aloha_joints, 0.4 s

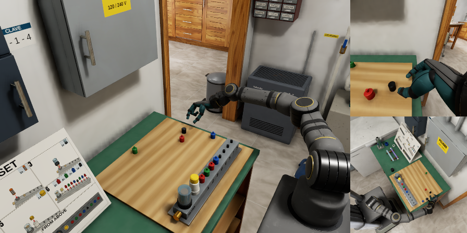R joints 71 86 76 62 -32 42 -2, 611 -219 885, 19 69 -70, 95 -30 -4, 19, tips 13 17 104, 13 61 106, 6 37 62. Torso joints 531. Base. Camera 113 639 1579, 47 -68 -57, -83 -55 -2
[1.234, 1.500, 1.322, 1.076, -0.565, 0.740, -0.032, 0.24, 0.013, 0.017, 0.104, 0.013, 0.061, 0.106, 0.006, 0.037, 0.062, 0.531, 0.000, 0.000, 0.000]

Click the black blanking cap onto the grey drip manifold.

[1.230, 1.496, 1.304, 1.118, -0.571, 0.691, -0.010, 0.24, 0.013, 0.017, 0.104, 0.013, 0.061, 0.106, 0.006, 0.037, 0.062, 0.531, 0.000, 0.000, 0.000]
